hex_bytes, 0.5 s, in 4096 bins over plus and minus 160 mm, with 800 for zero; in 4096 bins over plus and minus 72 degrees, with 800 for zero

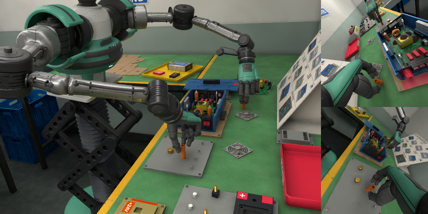R 27 437 698, 2 100 0, 59 -1 81, 26, tips 15 27 124, 24 67 126, 6 67 125, -10 40 65, -22 40 58. L 290 446 1020, 2 100 0, 18 0 98, 25, tips 15 -27 124, 24 -67 125, 6 -67 125, -10 -40 65, -21 -39 59. Base. Camera 492, -3 41 91, 100 8 0

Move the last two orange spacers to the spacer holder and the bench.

8339D5512800800800BB78008008008008008008008008008008008008037F28189638214BE80380276EBD1800800800800800800800800800800800800800800800800800800
